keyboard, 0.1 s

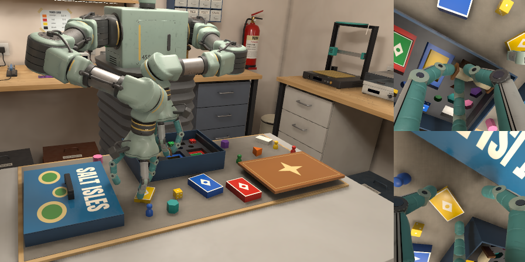R -133 454 777, -12 99 1, -42 -6 91, 79, tips 0 -48 147, 41 23 147, -41 24 147. L -63 418 920, 15 98 -14, -11 -12 -99, 17, tips 0 16 147, 14 -8 146, -15 -9 146. Base. Camera 501, 2 36 93, 100 -6 0

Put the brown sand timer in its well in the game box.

L> f1 x15
